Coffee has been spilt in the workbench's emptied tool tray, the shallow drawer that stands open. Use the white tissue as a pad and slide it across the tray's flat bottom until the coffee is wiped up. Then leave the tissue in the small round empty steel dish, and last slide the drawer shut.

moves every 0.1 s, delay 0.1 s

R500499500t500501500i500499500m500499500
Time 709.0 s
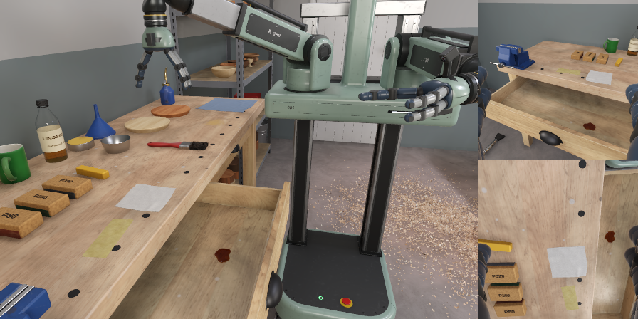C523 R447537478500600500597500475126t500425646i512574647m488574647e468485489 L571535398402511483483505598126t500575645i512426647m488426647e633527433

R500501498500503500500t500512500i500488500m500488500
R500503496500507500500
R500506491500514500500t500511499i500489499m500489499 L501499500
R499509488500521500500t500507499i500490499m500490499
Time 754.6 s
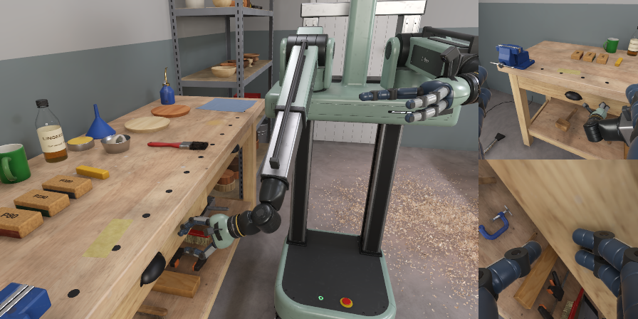C523 R462638433412542521477422558030t500475646i512521647m488524647e523597439 L571535398402511483483505598126t500575645i512426647m488426647e633527433

Ri500521503
hold
Ri500519502
hold
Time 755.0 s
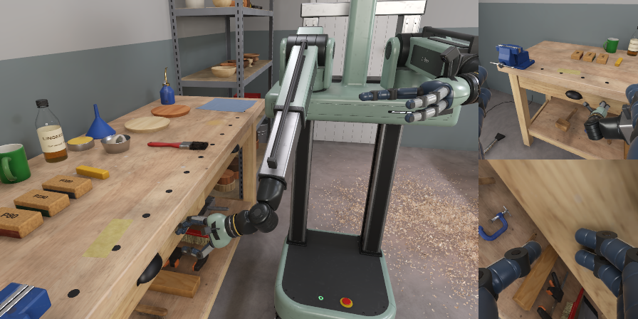C523 R461638434412542521477422558031t500475646i512524647m488524647e522597439 L571535398402511483483505598126t500575645i512426647m488426647e633527433

R495499502
R493499503
R491498503
R489498504
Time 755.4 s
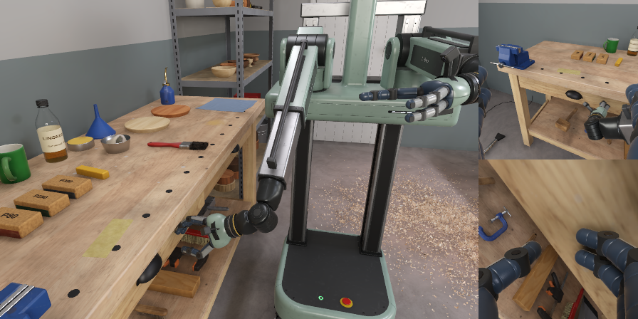C523 R460638434412542521477422558032t500475646i512525646m488524647e521597439 L571535398402510483483505598126t500575645i512426647m488426647e633527433

R489498504
R489498504i500518503
R490498503
R488499503
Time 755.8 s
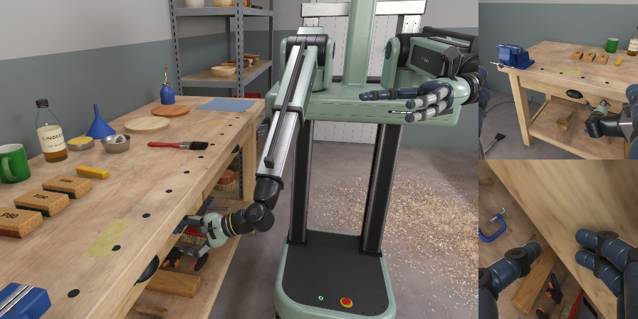C523 R458638434412542521477422558031t500475646i512524646m488524647e520597440 L571535398402510483483505598126t500575645i512426647m488426647e633527433

R500500500
hold
hold
Ri500518503
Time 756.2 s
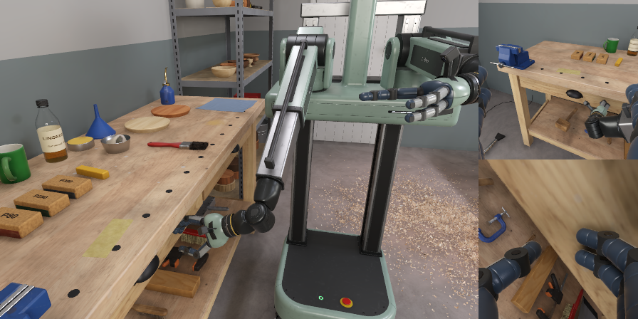C523 R459638434412542521477422558032t500475646i512525647m488524647e520598440 L571535398402511483483505598126t500575645i512426647m488426647e633527433

hold
R497498502
R500498501t500492500i500525501m500508500
R510497499t500480500i500539498m500520500
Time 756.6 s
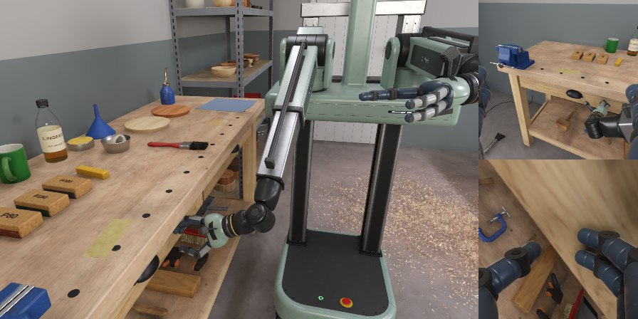C523 R459638434412542521477422558033t500475646i512526647m488524647e520598440 L571535398402511483483505598126t500575645i512426647m488426647e633527433

R523496495t500469500i500554493m500531500
R538493491t500462500i500559486m500536500
R548488487t500468500i500538488m500530500
R553482487i500506500
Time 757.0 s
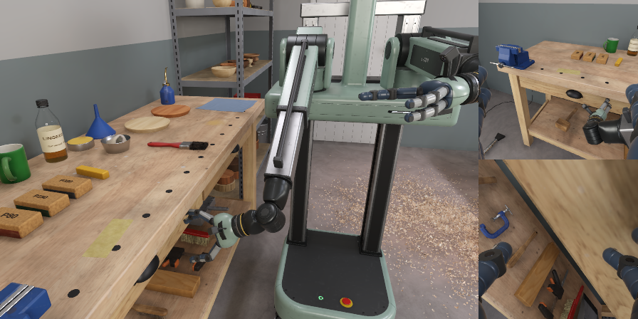C523 R467637432412542522477422558113t500440647i512582640m488558648e525597439 L571535398402511483483505598126t500575645i512426647m488426647e633527433

R550477488i500488508m500512499
R543475489t500496499i500486508
R535477491t500498499m500503499
R526481493
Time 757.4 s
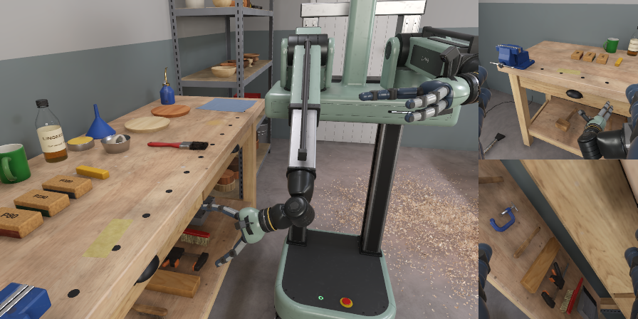C523 R484630428412542521477422558126t500425646i512577645m488574647e540591436 L571535398402511483483505598126t500575645i512426647m488426647e633527433

R518486495
R510492498
hold
hold
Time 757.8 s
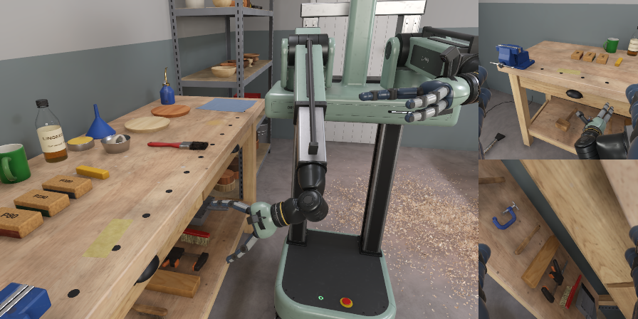C523 R490625427412542522477422558126t500425645i512574647m488574646e546586434 L571535398402511483483505598126t500575645i512426647m488426647e633527433

hold
hold
hold
hold
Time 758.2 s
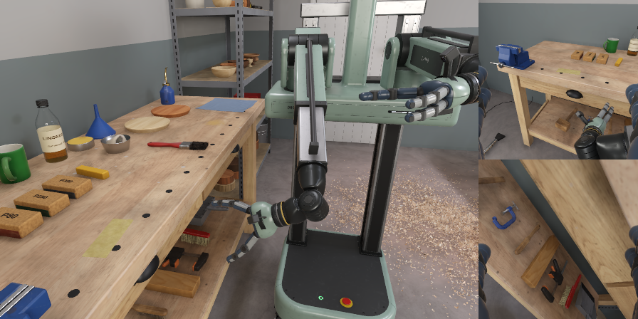C523 R490625427412542522477422558126t500425645i512574647m488574646e546586434 L571535398402511483483505598126t500575645i512426647m488426647e633527433

hold
hold
hold
hold
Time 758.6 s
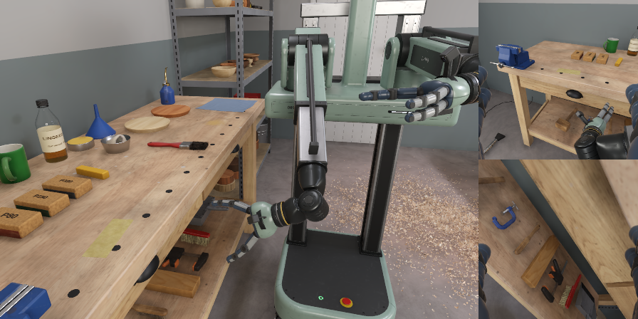C523 R490625427412542522477422558126t500425645i512574647m488574646e546586434 L571535398402511483483505598126t500575645i512426647m488426647e633527433

hold
hold
hold
hold
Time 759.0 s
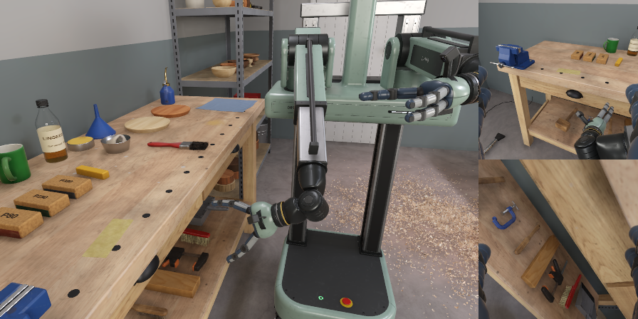C523 R490625427412542522477422558126t500425645i512574647m488574646e546586434 L571535398402511483483505598126t500575645i512426647m488426647e633527433

hold
hold
hold
hold
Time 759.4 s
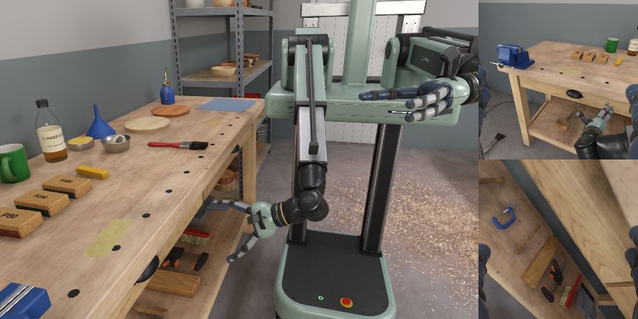C523 R490625427412542522477422558126t500425645i512574647m488574646e546586434 L571535398402511483483505598126t500575645i512426647m488426647e633527433

done
